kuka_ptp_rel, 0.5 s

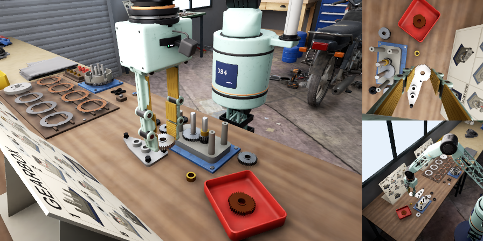R joints -20 43 100 0 36 -70, 785 278 942, 2 1 -100, 100 1 2, 51. Torso joints 159. Base. Camera 1080 636 1245, -61 -61 -50, -69 72 -3

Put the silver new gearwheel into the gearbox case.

PTP_REL {A1 -1.09, A2 -7.77, A3 14.23, A4 0.05, A5 -6.20, A6 1.06}
GRIP(41.1)
